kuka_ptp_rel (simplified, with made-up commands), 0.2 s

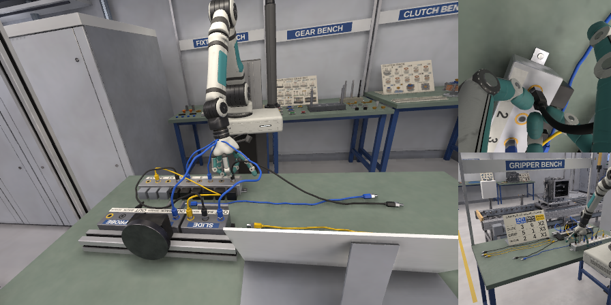R joints 8 14 135 22 25 5, 468 -18 70, 17 13 -98, 83 -55 7, 13, tips 0 -15 132, 89 -29 145, 9 14 134, -7 10 131, -90 -30 145. Torso joints 659. Base. Camera 1152 87 473, -90 -14 -41, -10 99 -11

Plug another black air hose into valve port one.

PTP_REL {A1 0.95, A2 -5.34, A3 1.75, A4 -4.57, A5 5.02, A6 3.82}
GRIP(20.3)
SET_thumb({thumb_x 0.0, thumb_y -5.1, thumb_z 0.2})
SET_index({index_x 4.0, index_y -1.4, index_z -2.0})
SET_middle({middle_x 3.7, middle_y 4.9, middle_z 0.0})
SET_ring({ring_x -4.1, ring_y 6.1, ring_z 0.2})
SET_little({little_x -4.1, little_y -1.0, little_z -2.0})
